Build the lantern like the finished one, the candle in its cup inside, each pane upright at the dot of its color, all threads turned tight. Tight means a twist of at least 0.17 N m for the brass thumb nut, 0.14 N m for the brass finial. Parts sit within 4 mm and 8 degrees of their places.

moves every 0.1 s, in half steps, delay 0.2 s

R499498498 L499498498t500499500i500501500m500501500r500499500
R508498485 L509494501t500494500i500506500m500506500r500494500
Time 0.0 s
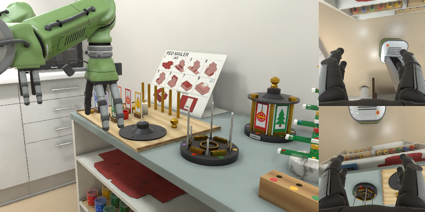C515 R464550420500600500450500587126t518426647i518574647m482574647r482426647e430503353 L393550477500600500549500413126t518574647i518426647m482426647r482574647e365508408

R519498467 L522486510t500488500i500512500m500512500r500488500
R532500446 L532482515t500489500i500512500m500512500r500488500
R545500430e502506480 L534482517t500491500i500511500m500511500r500489500e515478529
R553500421 L525484513t500494500i500511500m500511500r500489500
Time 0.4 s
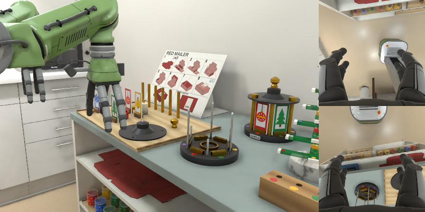C515 R467550415500600500450500587126t518426647i518574647m482574647r482426647e430503351 L396548479500600500549500413115t518565647i518435647m482435647r482565647e366507410

R554500418 Lt500495500i500511500m500511500r500489500
R552500417 L501498497t500495500i500511500m500511500r500489500
R551498415 Lt500493500i500511500m500511500r500489500
R552498417 Lt500492500i500511500m500511500r500489500
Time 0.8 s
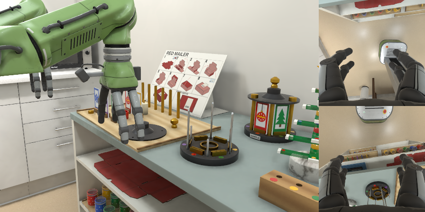C515 R479550399500600500450499587126t518426647i518574647m482574647r482426647e430505342 L401546481500600500549500413093t518557647i518448647m482448647r482552647e368504414

R552500419 Lt500492500i500511500m500511500r500489500
R554500418 Lt500491500i500512500m500512500r500488500
R554500418 Lt500491500i500510500m500510500r500490500
R552498419 Lt500491500i500505500m500505500r500495500
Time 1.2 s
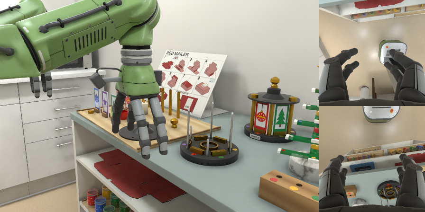C515 R491550381500600501450499587126t518426647i518574647m482574647r482426647e431505335 L401546481500600500549500413071t518548647i518460647m482460647r482540647e368504414

R552498417 Lt500490500i500504500m500504500r500496500
R552500417 Lt500499499i500503499m500503499r500497499
R552500419 Lt500492499i500515497m500515497r500485497
R553498421 Lt500497500i500501500m500501500r500499500
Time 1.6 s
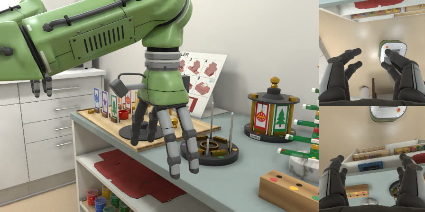C515 R503550363499600501450499587126t518426647i518574647m482574647r482426647e434504331 L401546481500600500549500413052t518536647i518468647m482468647r482532647e368504414

R550498424 Lt500495500
R541498435 Li500493501m500493501r500507501
R530498453
R516498472
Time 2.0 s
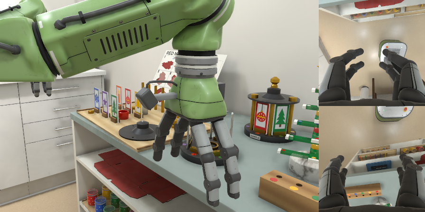C515 R514550346499600500450499587126t518426647i518574647m482574647r482426647e440502328 L401546481500600500549500413045t518532646i518472646m482472646r482528646e368504414

R505498488
hold
hold
hold
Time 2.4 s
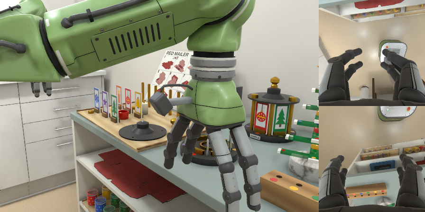C515 R517550341500600500450500587126t518426647i518574647m482574647r482426647e443502326 L401546481500600500549500413047t518531646i518469646m482469646r482531646e368504414

hold
hold
L497498499
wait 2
Re496490499
B503502499
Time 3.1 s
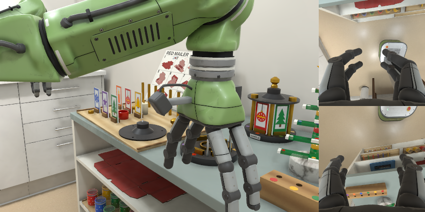C515 R517550341500600500450500587126t518426647i518574647m482574647r482426647e443502326 L401546481500600500549500413047t518531646i518469646m482469646r482531646e368504414

B511506495
B521512489
R502500506 B532518484
B541524481
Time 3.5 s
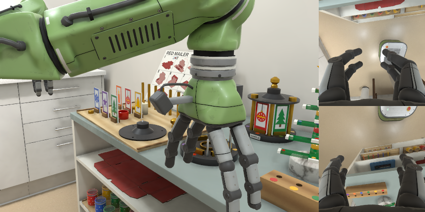C515 R518549342500600500451500587126t518426647i518574647m482574647r482426647e444501328 L403545482500600501549501413047t518531646i518469646m482469646r482531646e370504416

B547527478
B551529475
B553529474
B552529475
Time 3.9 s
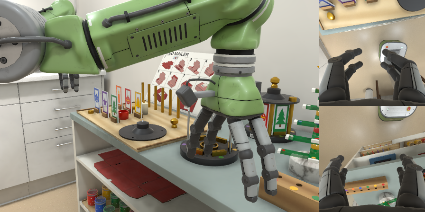C515 R529550352500600500457500590126t518426647i518574647m482574647r482426647e452501340 L423546500500600500543500410047t518531646i518469646m482469646r482531646e383504433

B549528476
B544525478
B538521482
B529516486
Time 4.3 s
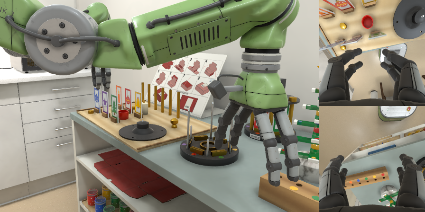C515 R542550362500600500464500593126t518426647i518574647m482574647r482426647e465501356 L448546517500600500536500407047t518531646i518469646m482469646r482531646e403504453

B518511491
B508505496
hold
hold
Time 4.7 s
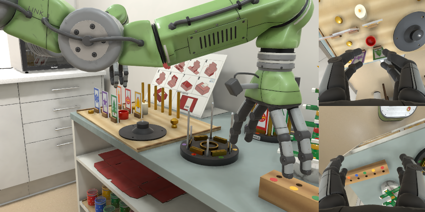C515 R549550367500600499467500594126t518426647i518574647m482574647r482426647e472501365 L460547526499600500533500405047t518531646i518469646m482469646r482531646e415504465

hold
hold
hold
hold
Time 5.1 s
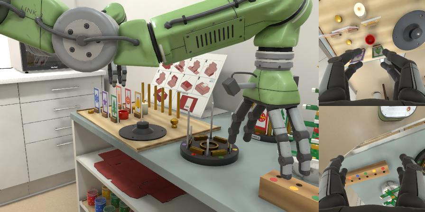C515 R548549365500600500467500595126t518426647i518574647m482574647r482426647e472501365 L459545524500600501533500405047t518531646i518469646m482469646r482531646e415504465

hold
hold
hold
L498480501
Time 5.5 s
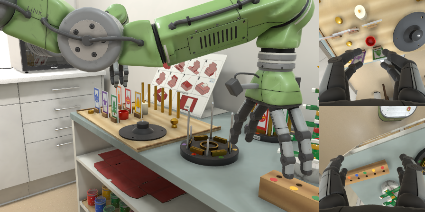C515 R549550367500600500467500594126t518426647i518574647m482574647r482426647e473501365 L460546525500600500533500405047t518531646i518469646m482469646r482531646e416504465

L504466507500496500500
L509466516500486500500
L513474521500476500500
L511494522500478500500
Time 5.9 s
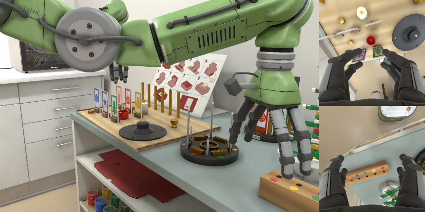C515 R548550366500600500467500594126t518426647i518574647m482574647r482426647e473501365 L461541526500600500535500406047t518531646i518469646m482469646r482531646e416502466

L507514517500484500500
L503524510e504506505
L499526503
L497518499
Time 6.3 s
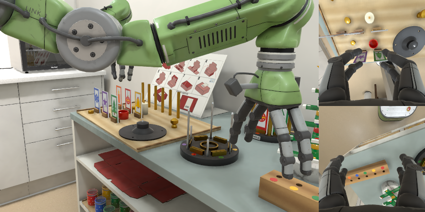C515 R549550366500600500467500594126t518426647i518574647m482574647r482426647e473501365 L463542530500600500548500412047t518531646i518469646m482469646r482531646e419499470

hold
hold
hold
L498520494
L499542490
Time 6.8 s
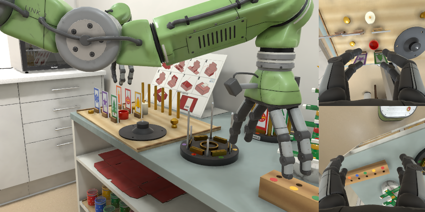C515 R549550366500600500467500594126t518426647i518574647m482574647r482426647e473501365 L463545530500600500548500412047t518531646i518469646m482469646r482531646e419500470

L498558488
L499568490
L500572492
L499568496
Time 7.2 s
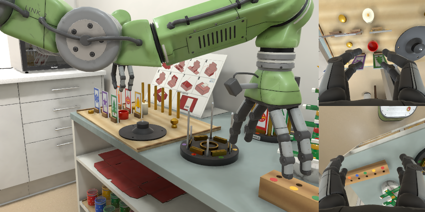C515 R549550366500600500467500594126t518426647i518574647m482574647r482426647e473501365 L463553529500600500548500412047t518531646i518469646m482469646r482531646e418504468

L497560499
L498550501
L497540499
L497532499
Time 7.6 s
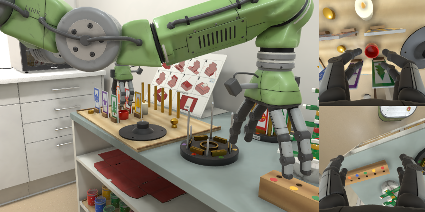C515 R549550366500600500467500594126t518426647i518574647m482574647r482426647e473501365 L463568528499600500548500412047t518531646i518469646m482469646r482531646e417510467

L497526499
L497524499
L497514499
hold
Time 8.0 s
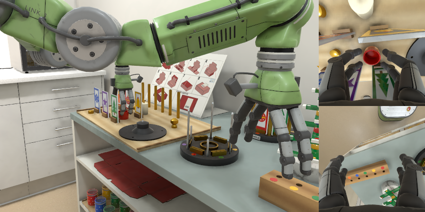C515 R549550366500600500467500594126t518426647i518574647m482574647r482426647e473501365 L463576528500600500548500412047t518531646i518469646m482469646r482531646e417512467

L500498500
hold
Lt500498500i500503500m500503500r500497500
Lt500495500i500505500m500505500r500495500
hold
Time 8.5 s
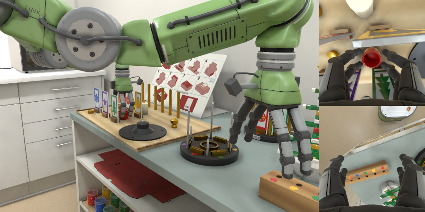C515 R549550366500600500467500594126t518426647i518574647m482574647r482426647e473501365 L463578528500600500548500412047t518531646i518469646m482469646r482531646e417513467

Lt500495500i500505500m500505500r500495500
Lt500495500i500505500m500505500r500495500
Li500505500m500505500r500495500
L497500499t500496500i500505500m500505500r500495500
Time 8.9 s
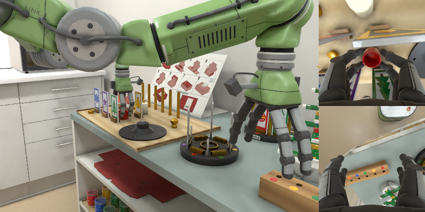C515 R549550366500600500467500594126t518426647i518574647m482574647r482426647e473501365 L463578528500600500548500412037t518526646i518474646m482474646r482526646e417513467

Lt500495500i500505500m500505500r500495500
Lt500498499i500503499m500503499r500497499
Lt500494498i500509497m500509497r500491497
Lt500490496i500515494m500515494r500485494
Lt500489496i500516494m500516494r500484494
Lm500515495
